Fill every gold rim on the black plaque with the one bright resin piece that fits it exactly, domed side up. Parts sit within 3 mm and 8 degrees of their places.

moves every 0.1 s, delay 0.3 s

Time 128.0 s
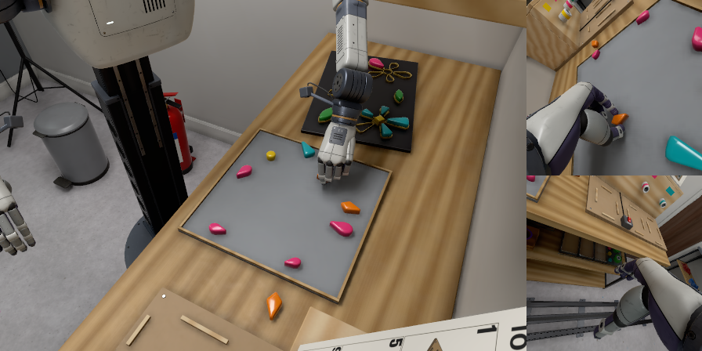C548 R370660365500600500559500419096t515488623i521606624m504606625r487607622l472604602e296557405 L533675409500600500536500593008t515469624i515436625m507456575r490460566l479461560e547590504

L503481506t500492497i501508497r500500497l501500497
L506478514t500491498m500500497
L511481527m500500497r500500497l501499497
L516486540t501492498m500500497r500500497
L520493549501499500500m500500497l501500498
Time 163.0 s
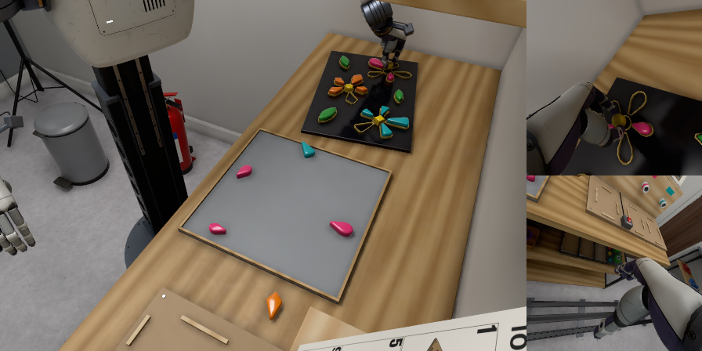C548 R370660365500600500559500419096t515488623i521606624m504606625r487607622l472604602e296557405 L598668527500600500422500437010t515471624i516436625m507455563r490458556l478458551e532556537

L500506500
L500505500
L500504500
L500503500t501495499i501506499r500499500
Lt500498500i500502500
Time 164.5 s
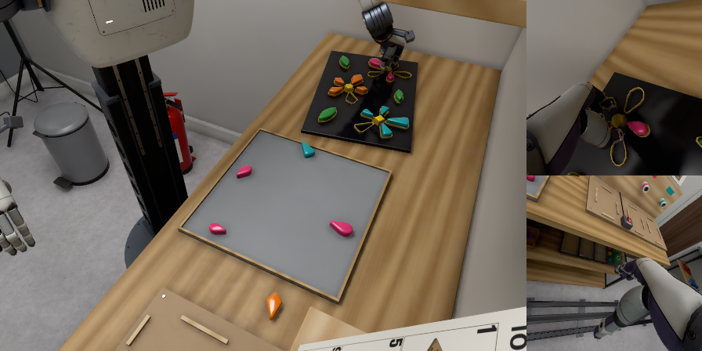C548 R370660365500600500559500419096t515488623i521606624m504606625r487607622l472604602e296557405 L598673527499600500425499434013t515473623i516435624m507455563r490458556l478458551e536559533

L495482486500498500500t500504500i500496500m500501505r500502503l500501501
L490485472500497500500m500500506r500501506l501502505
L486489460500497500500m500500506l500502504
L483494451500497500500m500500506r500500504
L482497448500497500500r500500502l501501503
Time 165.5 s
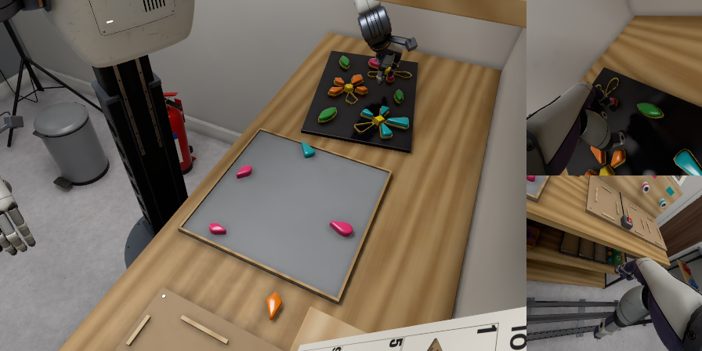C548 R370660365500600500559500419096t515488623i521606624m504606625r487607622l472604602e296557405 L587665498500600500430500428024t515480624i515426625m507456574r490460564l479461558e537559532

L480501446500496501500
L481500447500496501500
L481500447500497500500e519514458
L481500446500497500500
L481500446500497500500
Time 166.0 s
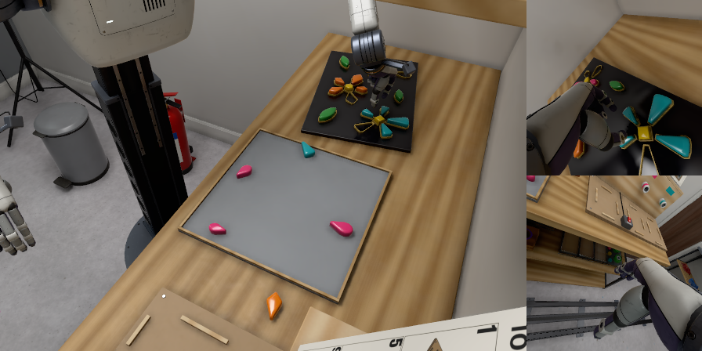C548 R370660365500600500559500419096t515488623i521606624m504606625r487607622l472604602e296557405 L577665470500600500435500424024t515480624i515426625m507457574r490460566l479461559e546567518

L480501447500497500500
L481501446500497500500
L481500446500497500500
L481500447500497501500e503511449
L481500446500497501500
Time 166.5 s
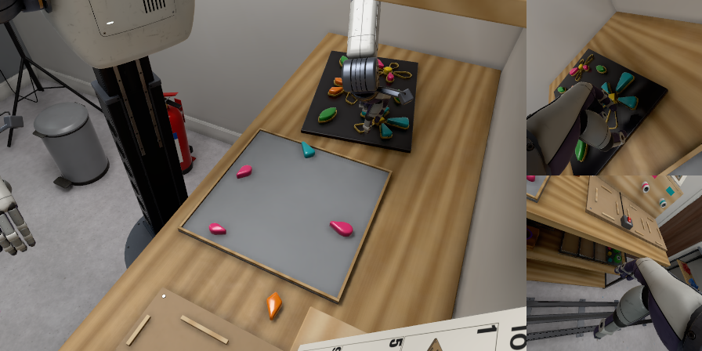C548 R370660365500600500559500419096t515488623i521606624m504606625r487607622l472604602e296557405 L566665443501600500439500421024t515480624i515426625m507457574r490460566l479461559e554574495

L481500446500497500500
L480500446500497500500
L481500447500497500500
L481500446500497500500e485509448
L481501447499497500500e482507448
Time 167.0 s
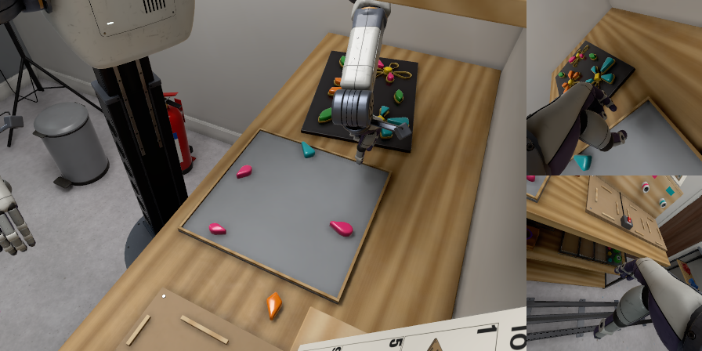C548 R370660365500600500559500419096t515488623i521606624m504606625r487607622l472604602e296557405 L556665415500600500444500417024t515480624i515426625m507457574r490460566l479461559e554581469

L480502446499497500500
L481503447500497500500
L482506451500497500500
L485508457499497499500
L488509468499497499500
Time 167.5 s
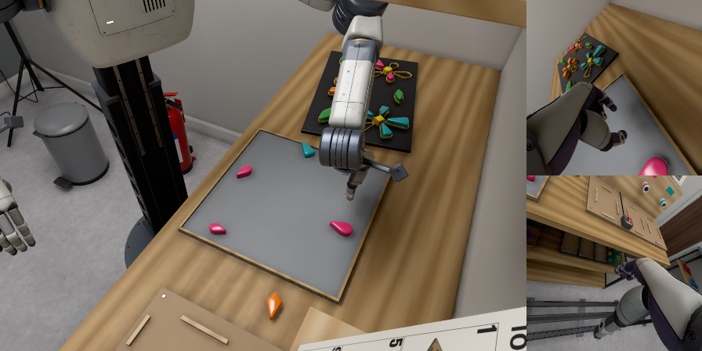C548 R370660365500600500559500419096t515488623i521606624m504606625r487607622l472604602e296557405 L545665388500600500448500414024t515480624i515426625m507457574r490460566l479461559e545586442

L493507479
L497504490500499500500
hold
hold
hold
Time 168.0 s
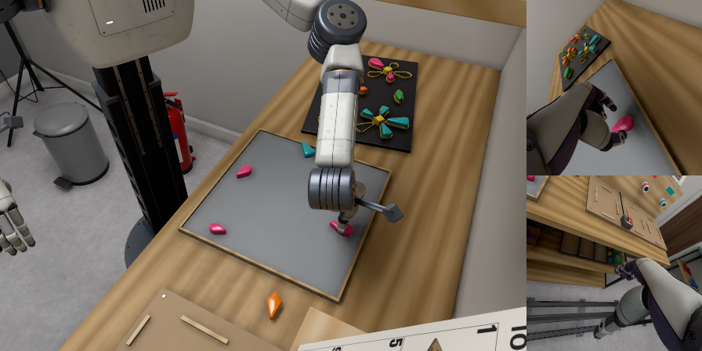C548 R370660365500600500559500419096t515488623i521606624m504606625r487607622l472604602e296557405 L539669370500600500453500412024t515480624i515426625m507457574r490460566l479461559e531591424

L500507501
L500513501t500495500i499505500
L500514501
L500510500i500505500
L500506500t500496500i500506500
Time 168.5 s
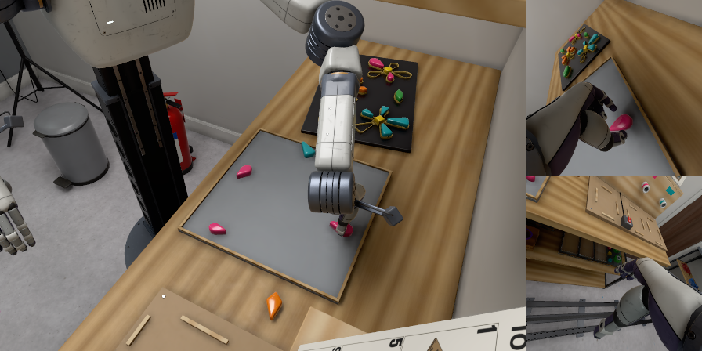C548 R370660365500600500559500419096t515488623i521606624m504606625r487607622l472604602e296557405 L539671371500600500453500412024t515480624i515426625m507457574r490460566l479461559e530591423

L500504500t500496500i500506500
Li500505500
L500500500t500499499
L500494500t500494499i501507498m500500498r500500498l500499499e504494500
L500487501t501492498i502509497m500500497r500500497l501500497e508490503
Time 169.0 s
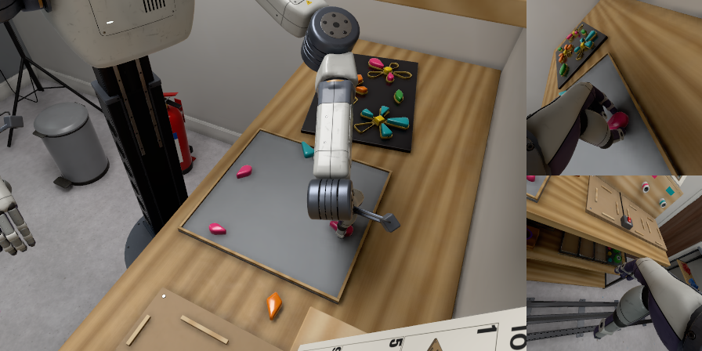C548 R370660365500600500559500419096t515488623i521606624m504606625r487607622l472604602e296557405 L539675371500600500453500412014t515474624i515433626m507457574r490460566l479461559e528594422

L503481506m500500497l501499497e514488509
L506478514500499500500t501490498i501508498m500500497r500500497
L512481527m500500497r500500497l501499498
L518486538m500500497l500500498
L522493547500499500500i501509498m500500497r500500497l500500498
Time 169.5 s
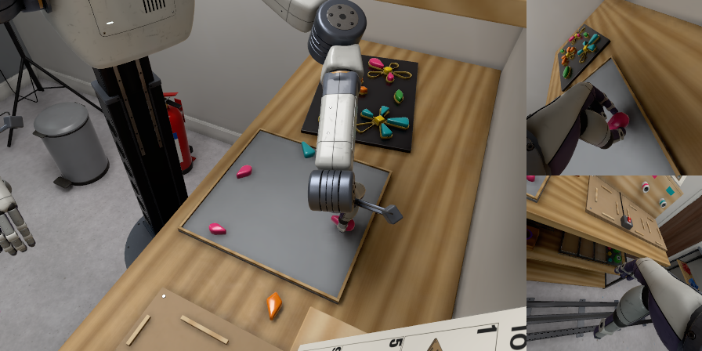C548 R370660365500600500559500419096t515488623i521606624m504606625r487607622l472604602e296557405 L539669372500600500453500412013t515474624i516435625m507457571r490460563l479461556e531591424

L523496551500498500500e527492547
L523499552m500500497r500499497l500499498e524489549
L523499551500499501500
L524500552500499501500m500500497r500499498l500499498
L524500552501498500500
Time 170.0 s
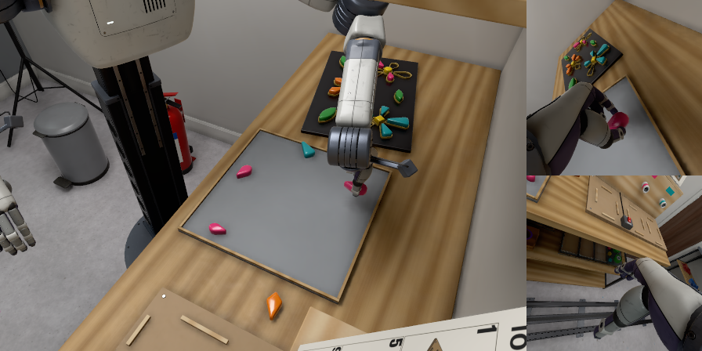C548 R370660365500600500559500419096t515488623i521606624m504606625r487607622l472604602e296557405 L550664393501600500455500411013t515474624i515435625m507456567r490460559l479460554e546586443

L524500552
L523500552m500499499r500499499l500499499e507487546
L524500552500499500500
L523500551
L523500552500498500500m500499499r499499499
